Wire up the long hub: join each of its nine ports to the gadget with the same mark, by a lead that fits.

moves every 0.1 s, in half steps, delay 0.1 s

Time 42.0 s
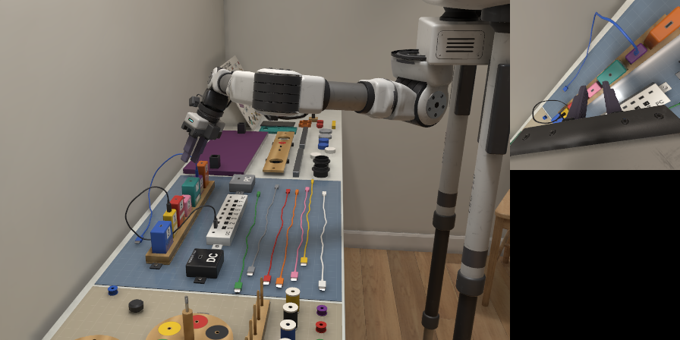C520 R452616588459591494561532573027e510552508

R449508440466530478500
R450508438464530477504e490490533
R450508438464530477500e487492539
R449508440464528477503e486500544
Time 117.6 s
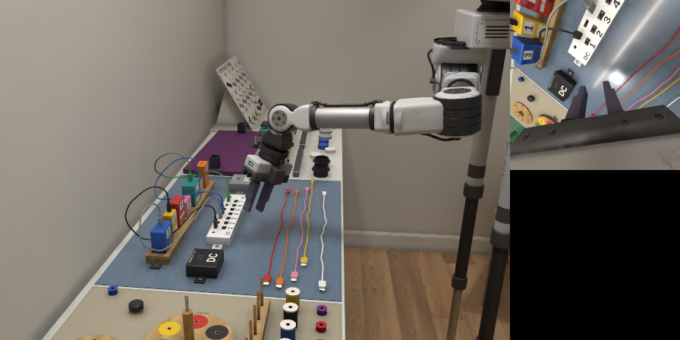C520 R498630536469595493576529558029e601565509

R511506433464526474500e471464515
R511502433463526476505
R512504434463528476500
R511502433466528475503
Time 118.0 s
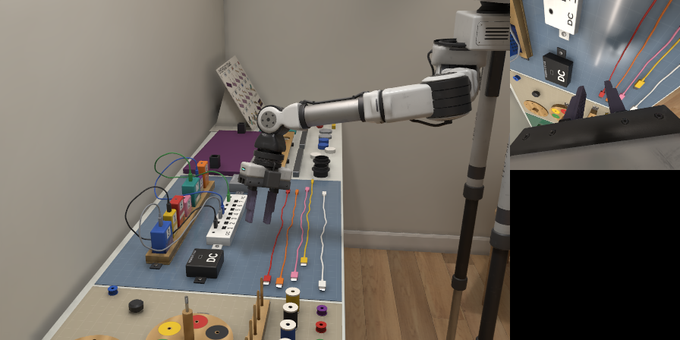C520 R500631521483595472591526534034e595557512

R508504433466526475500
R510506434464526474500e476478516
R510510440464528474500
R509516447464528477500
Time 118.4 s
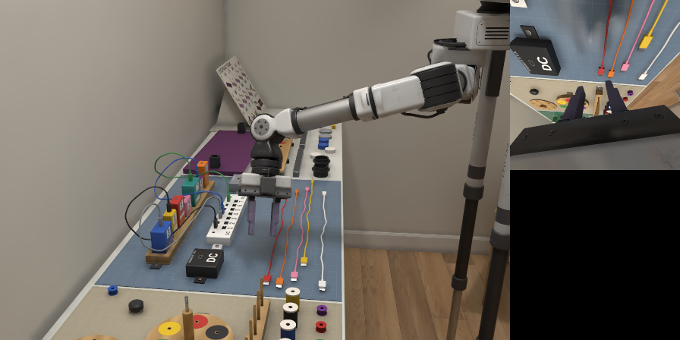C520 R503632507493587451599513509037e590553515

R506530460466526478500
R505538473470522479500
R505536485476518482500
R502530491482514487500
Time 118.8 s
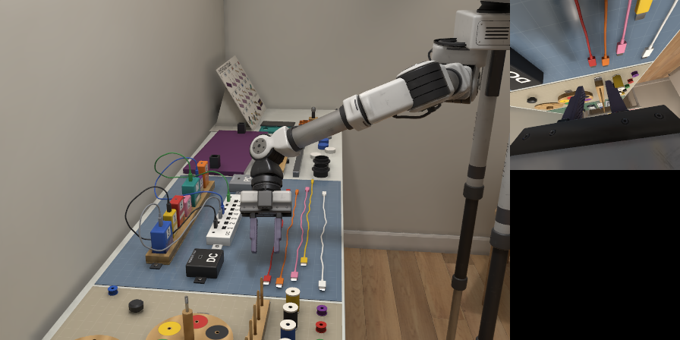C520 R504639499496574433599496490037e585553518

R501516496
hold
hold
R500500500500500500500
R500504500500500500485
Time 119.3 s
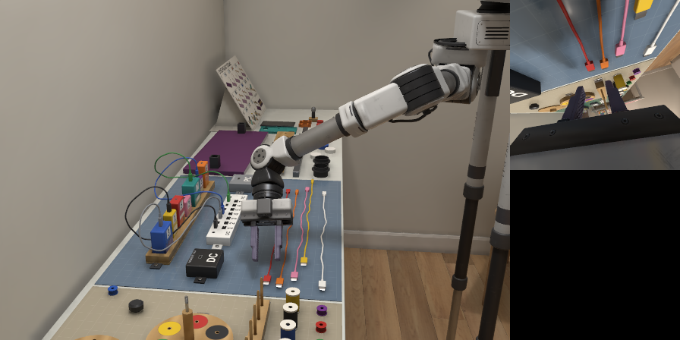C520 R504641498496571429599491486037e583555519

R500514500
R500526500
R499532502e490514505
R499532502
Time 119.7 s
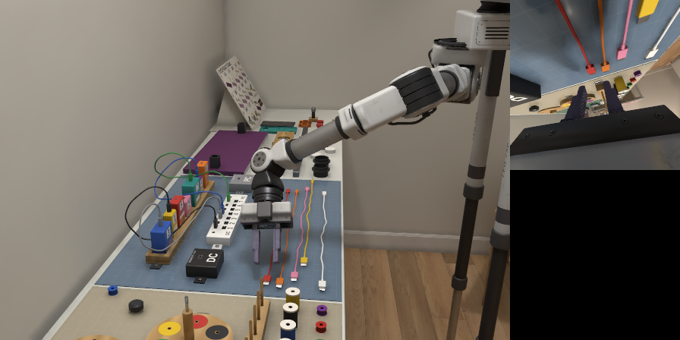C520 R504644498496571429599491486024e582557519

R500526500
R500522500
R500518500
R502518501
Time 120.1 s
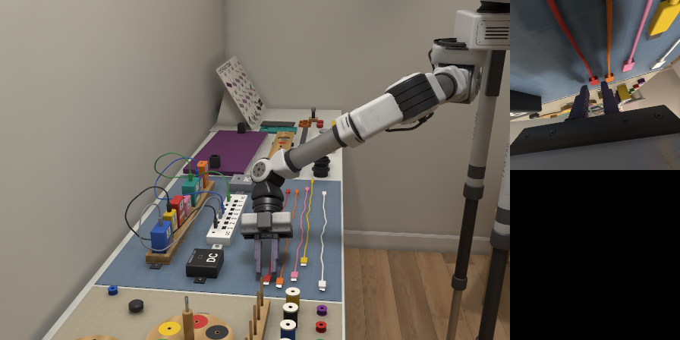C520 R504650498496571429599491486022e580560520

hold
hold
hold
R500504500498500499478
hold
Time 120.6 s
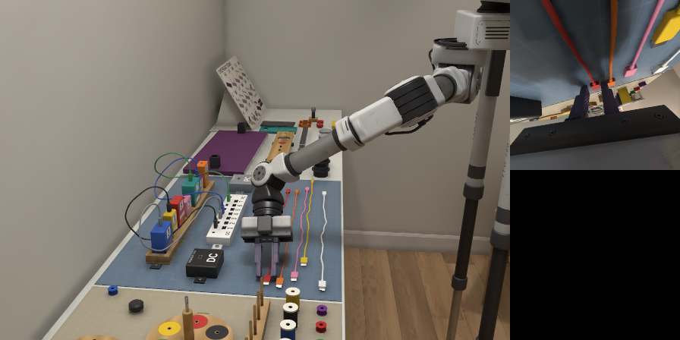C520 R504652498496570429599492486022e580562520

hold
hold
hold
hold
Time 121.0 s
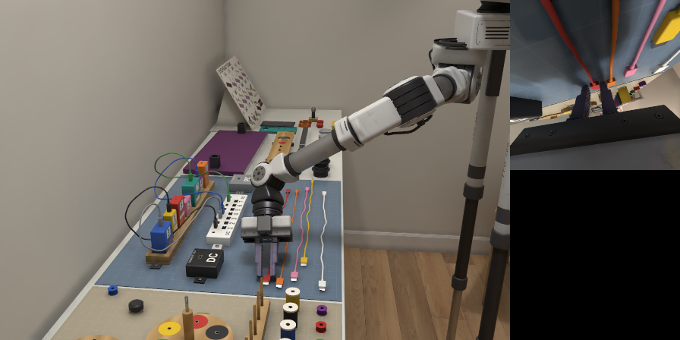C520 R504652498496570429599491486015e580562521

hold
hold
R502482504507494504500
R499458510513488509500
R496430517519482514500
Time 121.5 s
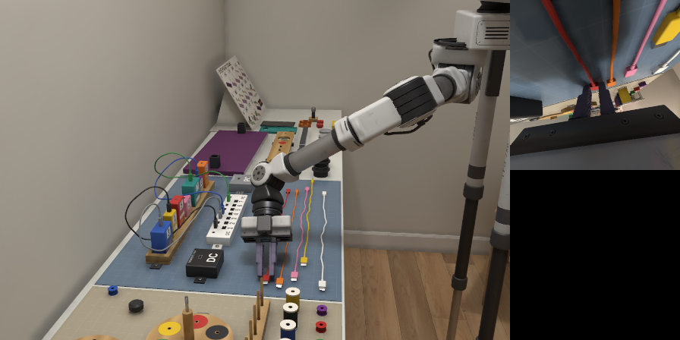C520 R504651499496571430599493487014e581561520

R495418527525478519500e530454487
R492422543530474523500
R491436559531472525500
R488458575531470525500
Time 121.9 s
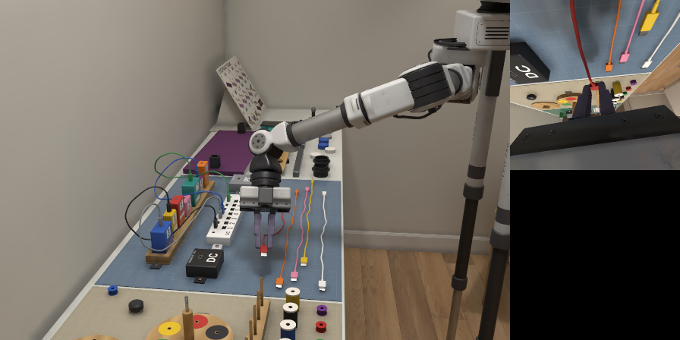C520 R503635505495582443600508503014e587553517

R487474585531470525500
R487486592533470526500e508510494
R485488593533470526500e508512494
R484486595533470526500e504516495
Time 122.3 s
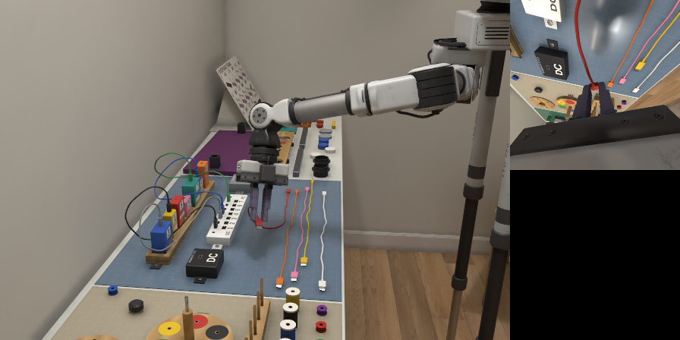C520 R500628525488592464592525531014e590554515

R484486595534470525500e505524494
R484486595534472525500e505526494
R485486593533472526500e504524495
R484484592533470526500
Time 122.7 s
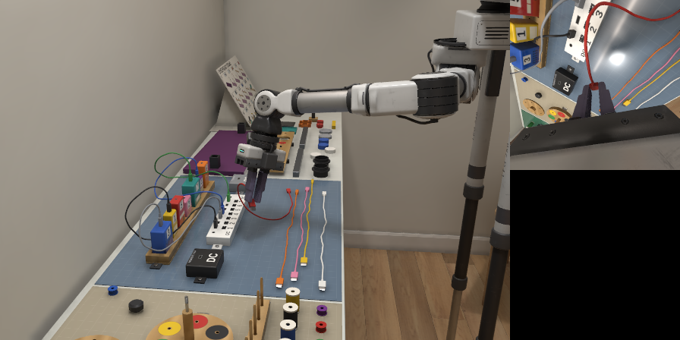C520 R497625542478596481579529554014e590558515

R484484592533470526500
R481486592531470525500
R477490591533470526500e489534504
R469496587533470526500
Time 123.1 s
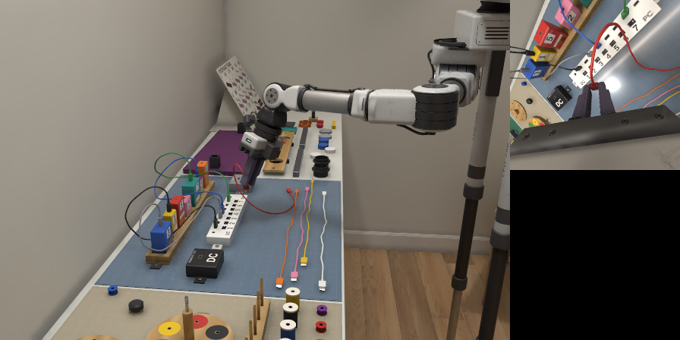C520 R493622562462592496559528576014e590565514

R465504583533472526500
R460518577533472526500
R458530564531472525500
R468544546528474522500
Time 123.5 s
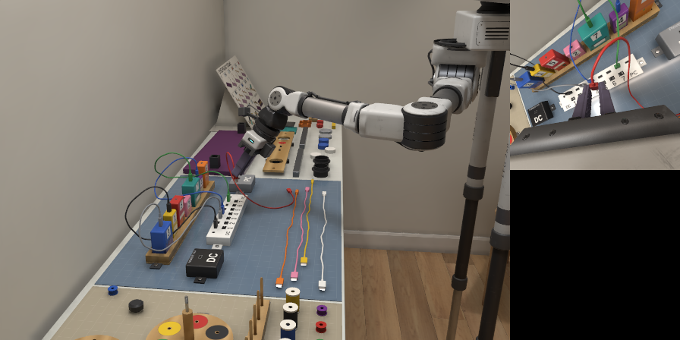C520 R485623580444583507536516592014e586576517

R481554525523478520500e512580513
R492554509518482516500e525574508
R499548502514486512500e527562505
R501530498508492507500e519538503
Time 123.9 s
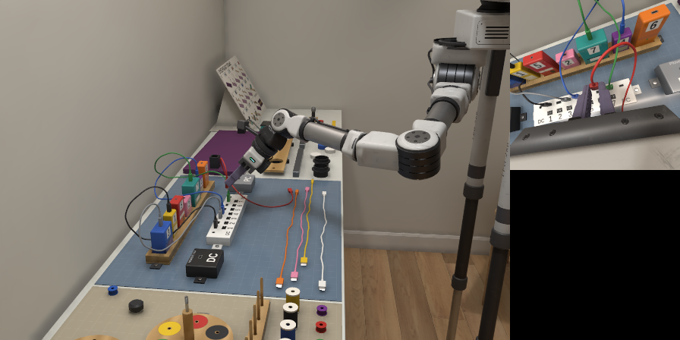C520 R480633586432572510519504598014e587592520

R500512500503498503500e507512501
hold
hold
R498510499500498497500
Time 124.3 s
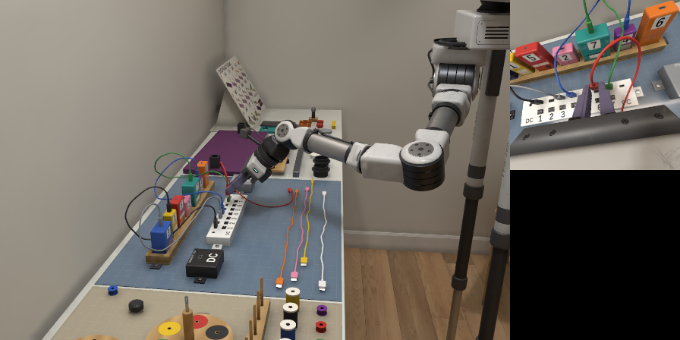C520 R480637587429569511515500599014e590597521

R497520497501496496500
R496524499
R497522500503498497500
R500518500
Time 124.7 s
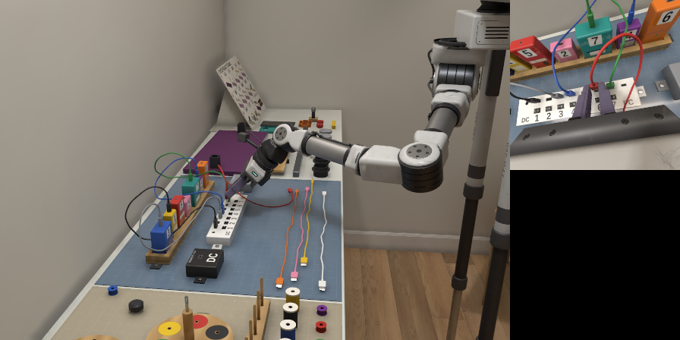C520 R480640586430571510513499599014e589599522

R500516500
R500518500
R500522500
R498530499500500497500
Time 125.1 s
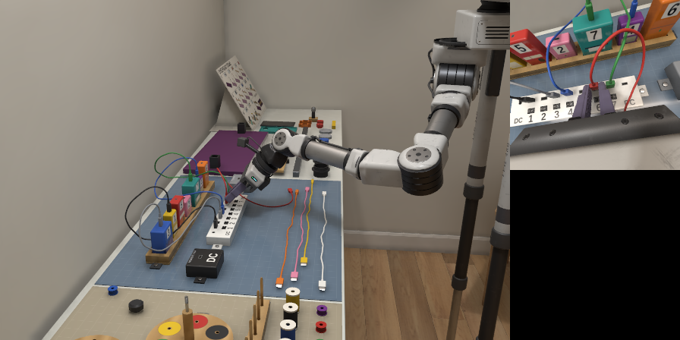C520 R480644586430571510513498599014e590601522

R498534499
R498528499
R500526500
R500514500e490490499
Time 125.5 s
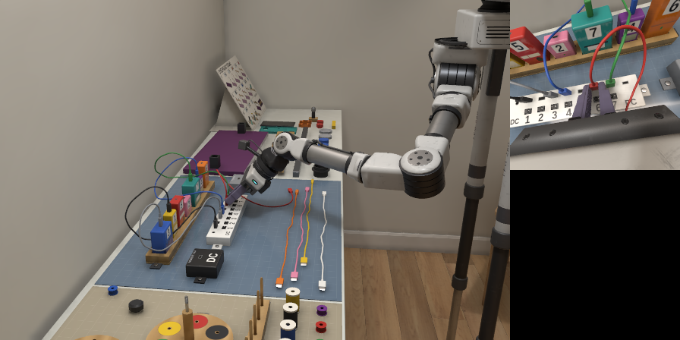C520 R479645586429570511513499599014e591603523

R500504500500500494500
R501502498
hold
hold
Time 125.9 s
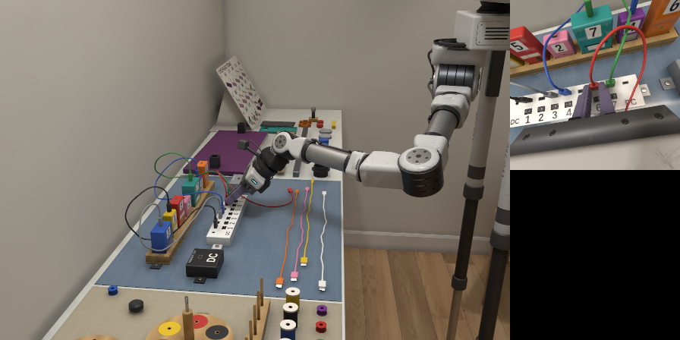C520 R479645586430571511514499599014e590601522

R501500498500498497510
R501500498500498497503
R501500498500500500500
hold
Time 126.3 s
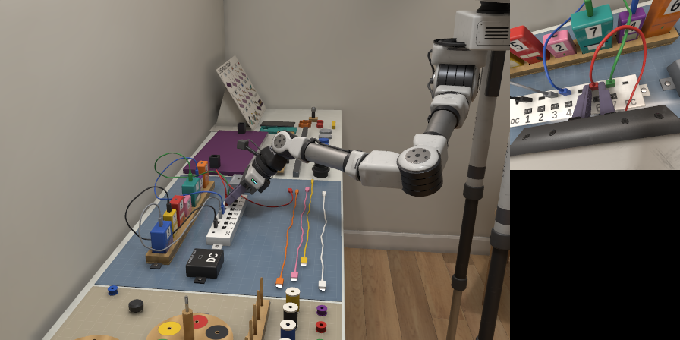C520 R479645586430571510513499599014e590601522

hold
hold
hold
hold
hold
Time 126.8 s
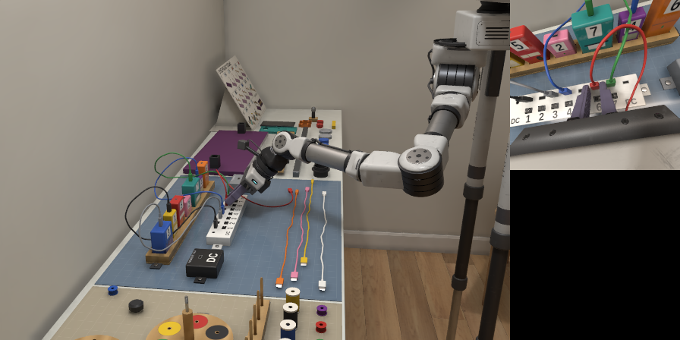C520 R480645586430571510513499599017e590601522

R511488499
R527474497501500498500
R536464495505496494500
R541458496509490489500
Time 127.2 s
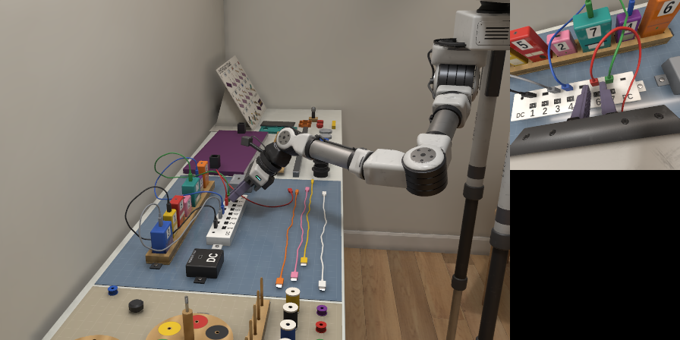C520 R483641586431571511513498599017e592600521

R544456498514484481500e506476487
R546456502521478473500e497474492
R546462508526476470500e495484496
R547470517528474468503e494494500
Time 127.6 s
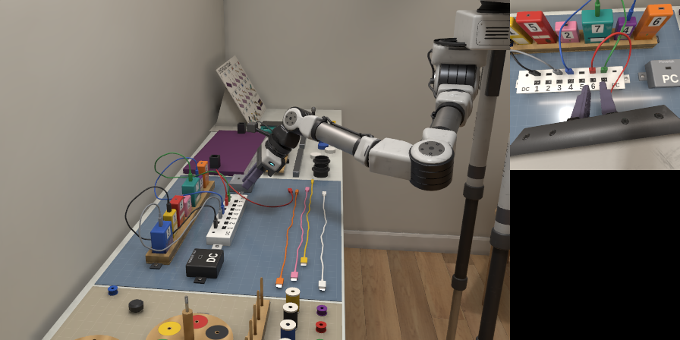C520 R493632586441580512498484599017e593596518

R547482522528474468500e489498506
R546490529529474467505
R545498534529474467500
R544502538528474468503
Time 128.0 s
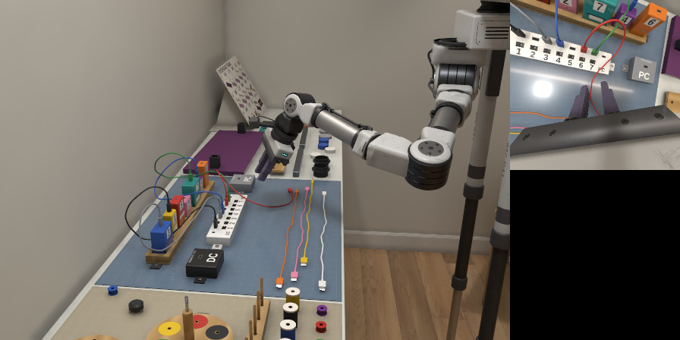C520 R503628591457588520474467591022e592596519

R544506541528474468500
R545508542528474468500
R544506544528472468500e499526513
R544506544529474467505
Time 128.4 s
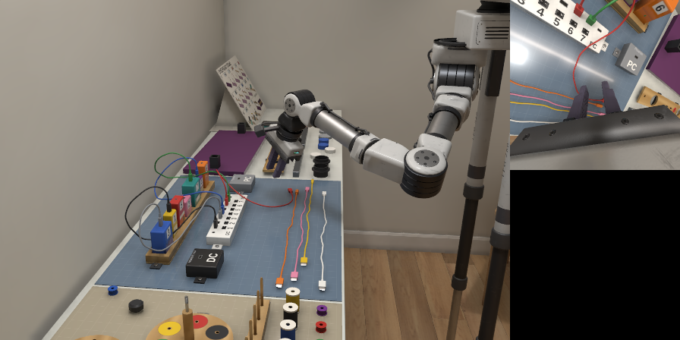C520 R512629600473591532448458575025e591602522

R543506542529474467500
R543506542528474468500
R541506541528474468500
R540508540528474468503
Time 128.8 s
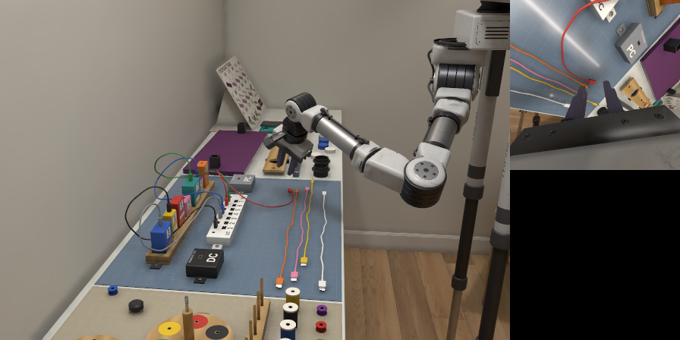C520 R522631610488586549423461550030e593611526

R537514537528474468500
R532522533528474468500e535548517
R524530524526476470500
R517536514524478473500
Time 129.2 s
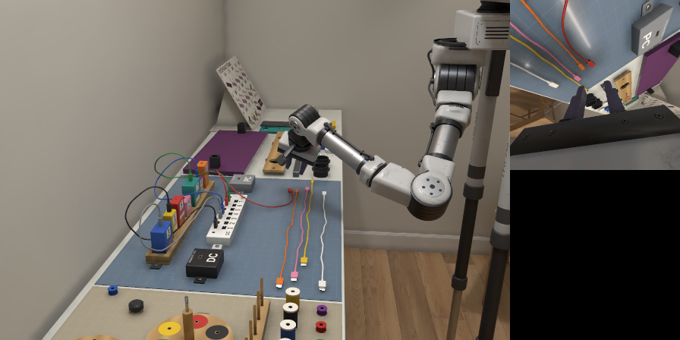C520 R529634617495578563409471530033e598619529

R512534508518482479500
R507528504513486485500
R503516503
R500506500503498497500
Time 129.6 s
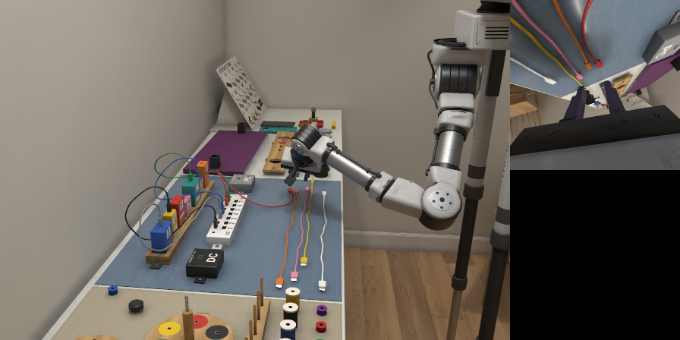C520 R531641618497570572403481515033e606628534

hold
hold
R500514500499500502482
R497528500
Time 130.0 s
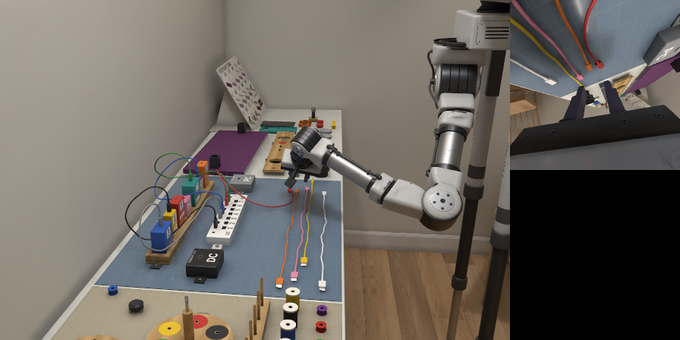C520 R531641618497570572403481515033e607629534

R497534500
R497532500
R499526502
R500520500
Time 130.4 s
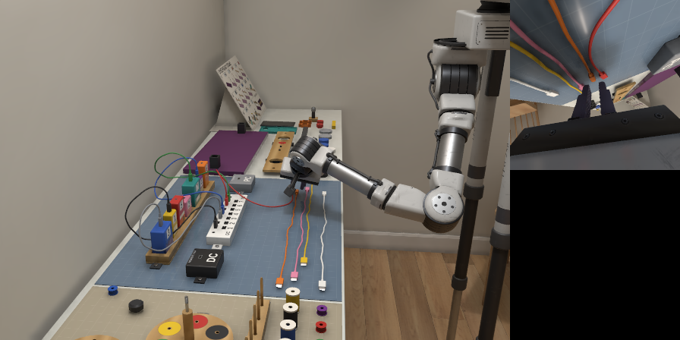C520 R530648619497570572403481515015e609631536

R500518500
R500518500e506502500
Re504500498
hold
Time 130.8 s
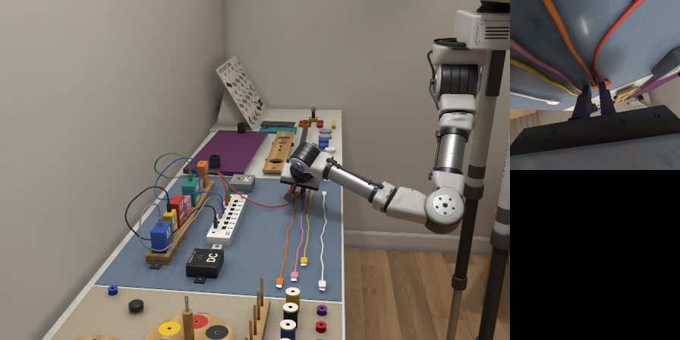C520 R530652619497570572403481515015e610632537

R498502499500500500485
hold
hold
hold
hold
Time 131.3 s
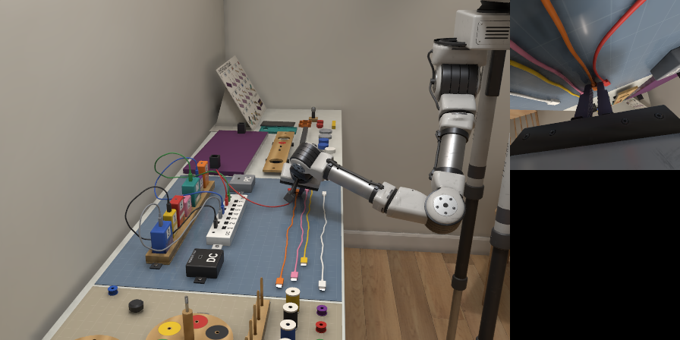C520 R530652619497569572403481514009e610632537

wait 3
R498480496495504506500
R494454492488510514500
R488428484483516520500
R481414476479520524500e445432460
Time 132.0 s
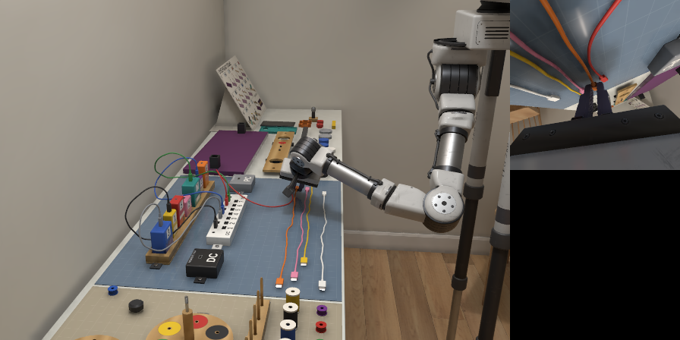C520 R530647618496572569404477518009e608630535

R472420459475524529500
R460436442472528532500
R451458425471528533500
R445476417471528533500
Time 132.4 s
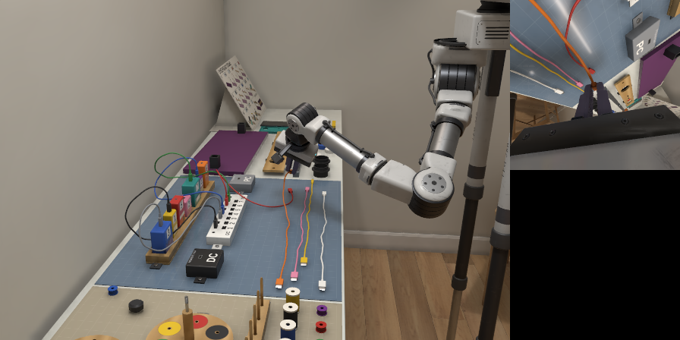C520 R524631609491582556416464540009e597615527

R443484413471528533500e494448473
R441486412471528533500e500450473
R440484411470526535500e503456476
R440482413470526535500e504464480
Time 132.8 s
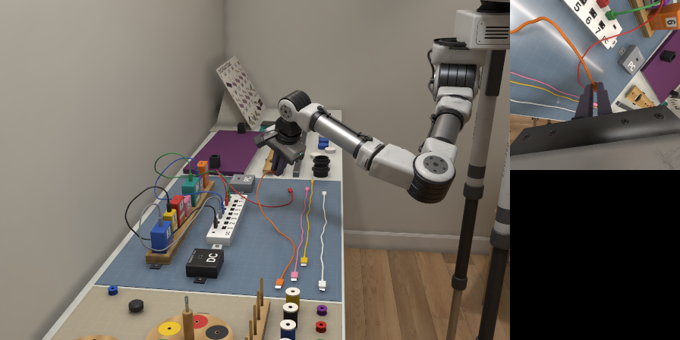C520 R512626591480589540436457564009e595604521

R440482413470528535500e509466481
R440482413471528533500
R440482413471528533500
R439484415470526535500
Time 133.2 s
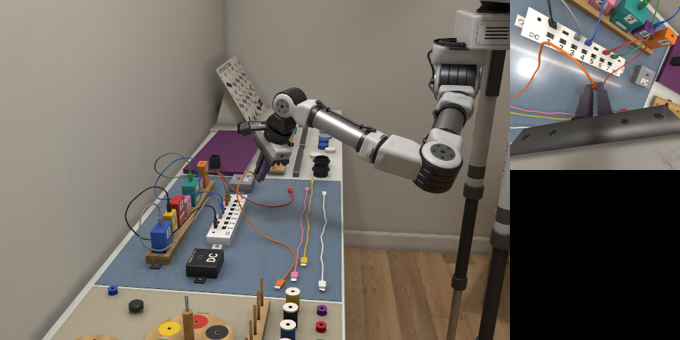C520 R499623572465590526462461584009e596596517

R435490419470526535500e512486489
R431498424470528535500e508490494
R427512434471528533500e503502500
R428528445471526533500
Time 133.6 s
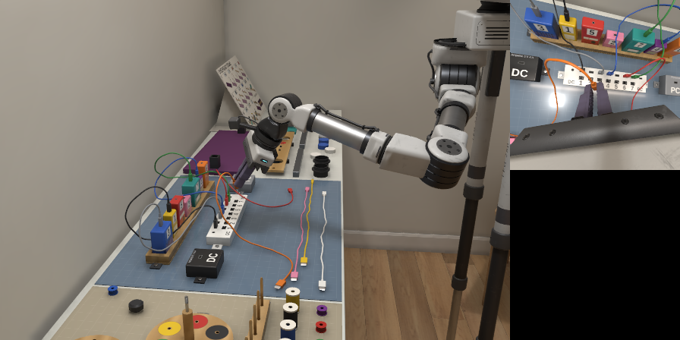C520 R484621552445582515492477597009e598594515

R445546463474524530500
R467556480481520525500
R487558491484516521500
R496550499487512515500
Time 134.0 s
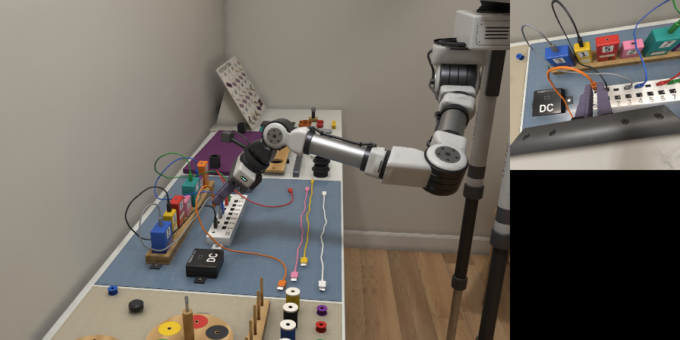C520 R474629545433574511510493599009e600599517

R500530503493506508500
R500512503
R502502501
hold
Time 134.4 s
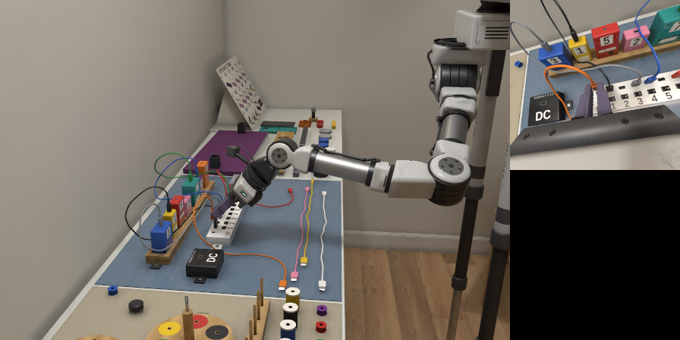C520 R474636545429569511515500599009e603605518

R500502500
R500512497e500500500
R500522497502498501500e504506501
R500526497502496501500
R500526500
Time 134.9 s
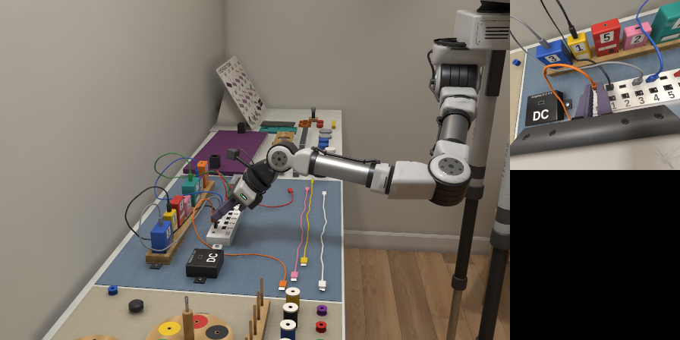C520 R474638545428569511515500599009e603605518

R500522500
R500518500
R498520499501500498500
R500526500
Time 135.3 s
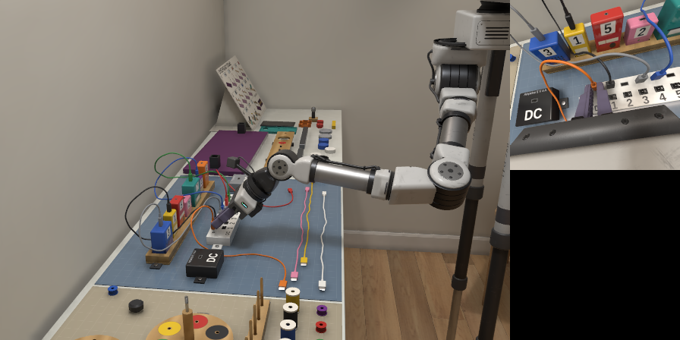C520 R473643545428569510514500599009e604608519

R500530500500500497500
R500536500
R500532500
R500530500
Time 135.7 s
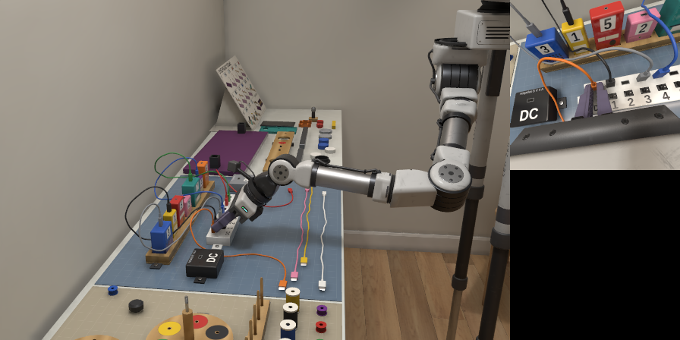C520 R473645545427567511514499599009e604610520

R500518500
R500506500500500494500
R500502500
hold
